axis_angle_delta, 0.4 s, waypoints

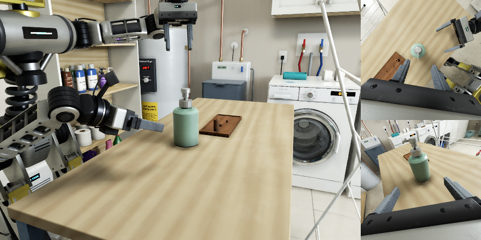R 470 -30 96, 42 83 -37, 89 -45 1, 110. L 498 136 284, 17 -30 -94, -88 -47 -1, 53. Camera 812 -598 293, -38 88 -28, 92 39 -1

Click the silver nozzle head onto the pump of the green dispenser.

done
